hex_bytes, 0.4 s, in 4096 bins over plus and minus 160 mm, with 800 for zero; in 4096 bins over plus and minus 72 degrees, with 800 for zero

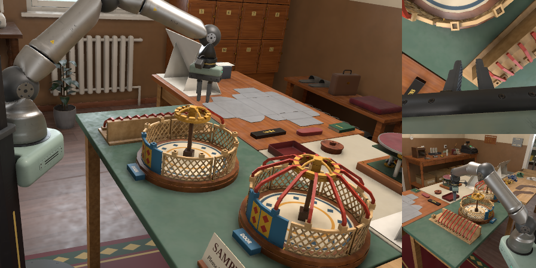R 52 442 1365, 0 100 0, -97 0 24, 22. Base. Camera 596, 4 39 92, 100 -10 0

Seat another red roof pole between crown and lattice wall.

376B6EA757FF803450CCD800800800
